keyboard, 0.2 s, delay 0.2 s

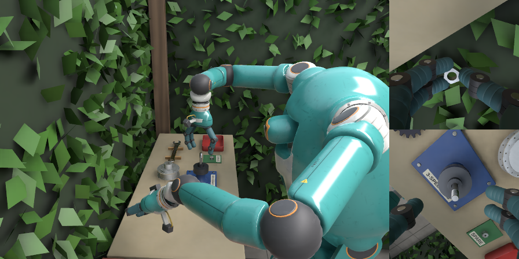R 19 504 1034, 0 100 -1, -78 1 63, 68, tips 0 -43 145, 12 42 147, -12 42 147. L -170 558 742, -63 61 48, -71 -22 -67, 6, tips 0 13 145, 12 -9 147, -12 -12 146. Base. Camera 652, 0 39 92, 100 1 0

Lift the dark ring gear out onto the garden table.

R> f28 x1 thumb 0 2 0 index 0 -2 0 middle 0 -3 0 L> x6
